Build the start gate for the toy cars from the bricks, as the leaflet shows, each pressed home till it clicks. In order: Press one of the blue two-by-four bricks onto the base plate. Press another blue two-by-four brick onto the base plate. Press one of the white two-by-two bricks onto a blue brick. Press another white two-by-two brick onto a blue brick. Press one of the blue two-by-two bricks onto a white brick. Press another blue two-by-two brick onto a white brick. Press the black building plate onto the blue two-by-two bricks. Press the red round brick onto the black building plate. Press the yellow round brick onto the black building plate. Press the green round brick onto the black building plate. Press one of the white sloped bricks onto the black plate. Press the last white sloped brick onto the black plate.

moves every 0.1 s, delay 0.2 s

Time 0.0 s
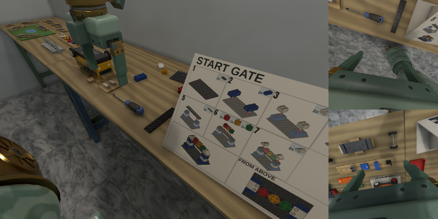C542 R642544247501600500423500563110e619517185 L465549335500600500578500437110e401493301 E539542

hold
R499497499 L499498499e501495497
R499492499e498493499 L499493499e503485492
R499486498e497487499 L499486499e504476490
R499480498e495482500 L499481498e504470490
R499476499501500499500e494477501 L499476498501500499500e504467489
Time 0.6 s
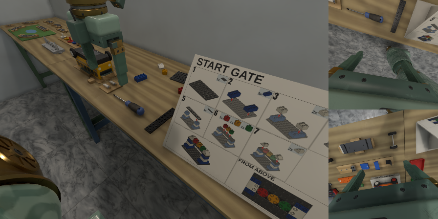C542 R642543248501600500423500563110e618517185 L465549336500600500578500437110e403490299 E539542

R499473499e493474501 L499473499e505467490
R499473499e493474502 L500473500e505469493
R499478500e494477503 L500478500e503474496
R500480500e495478502 L500480500e502476497
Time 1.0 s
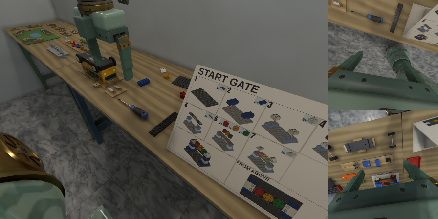C542 R645541251501600501423500563110e619516190 L468547339500600501578500437110e408486299 E539542

R500479500e494478502 L500479499e502476497
R500481500e495479502 L500480499e502477498
R500481500e495479502 L500480500e502476498
R500480500e495478502 L499480500e502476498
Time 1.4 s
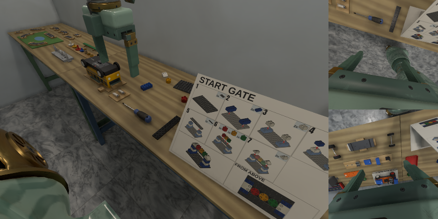C542 R648542255501600501423501563110e619515194 L471548342500600501578500437110e412484301 E539542

R500478500500500500500e494477503 L500478500e503476498
R500479499e495478503 L500479500500500500500e503477499
R500480500e495478502 L500480500e502477499
R500480500e495477503 L500479500e502477499
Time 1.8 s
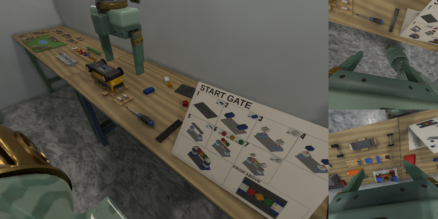C542 R651542258501600501423500563110e619515198 L474548346500600500578500437110e415483303 E539542

R500478500500500500500e494477503 L500478500e502477499
R500480500e495478504 L500480500e503478499
R500485500e496481503 L500484500e503479500
R500490500e498486501 L500490500499500500500e502483502
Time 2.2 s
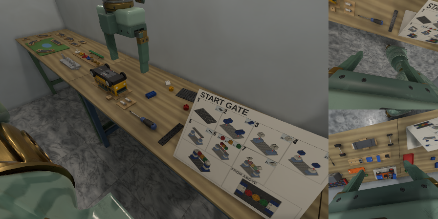C542 R653543261501600501423500563110e620516201 L476548348500600500578500437110e418484305 E539542

R500495501500500500500 L500495501e501491503
L500499500500500500500e501499501
Le500501499
hold
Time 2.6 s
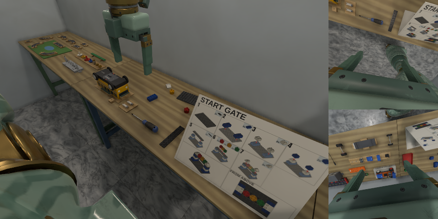C542 R654545263501600500423500563110e620516204 L477551350500600500578500437110e420483308 E539542

R500498499500500500500
hold
R495500498500498500500
R489501497500495500500
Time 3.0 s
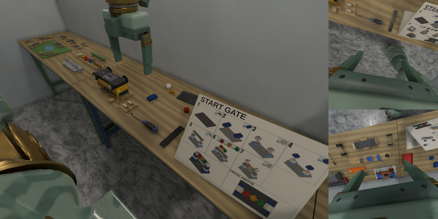C542 R654545263501600500423500563110e620515204 L477550350500600500578500437110e420483307 E539542

R484502495500492500500
R481503494500489500500
R481503494500487501500
R482503495500488501460
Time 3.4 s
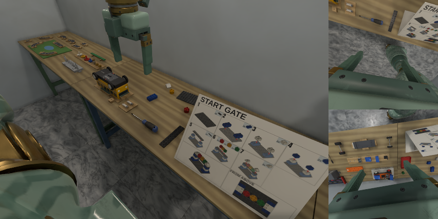C542 R648547261501600500416501554110e621517198 L477550350500600500578500437110e420483307 E539542

R483503496500490501460
R484502496500492501461
R489501497500495500500
R496500498
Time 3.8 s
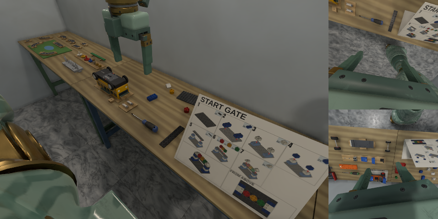C542 R641548259500600500408500540054e621518194 L477550350500600500578500437110e420483307 E539542

hold
hold
hold
hold
hold
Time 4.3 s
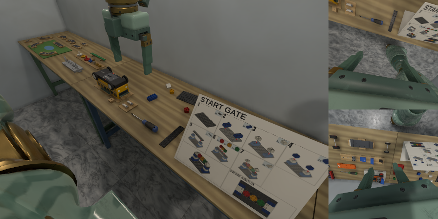C542 R640548259500600500408500538054e622518193 L477550350500600500578500437110e420483307 E539542

hold
B501501501
B503503502
B505505503
B507508505
L500500501 B509510507
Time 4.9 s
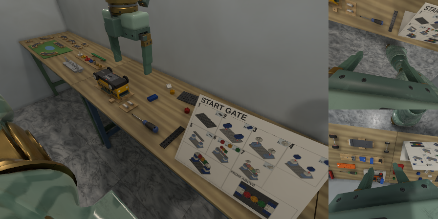C542 R640548259500600500408500538054e622518193 L477550350500600500578500437110e420483308 E539542

B511513509
B513515510
B515517511
B516519513
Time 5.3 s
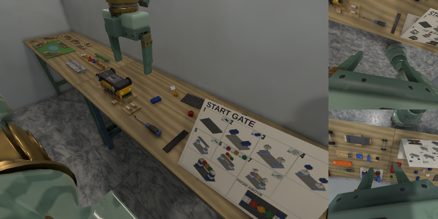C542 R640548259500600500408500538054e622518193 L477550350500600500578500437110e420483308 E539542

B518522515
B520523515
B522525516
B523526518
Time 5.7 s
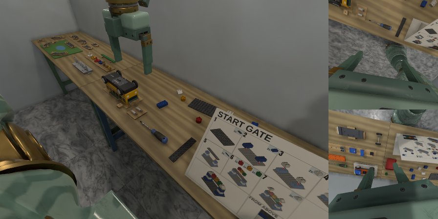C542 R640548259500600500408500538054e622518193 L477550350500600500578500437110e420483308 E539542

B524528519
B526530520
B527531520
B527531521
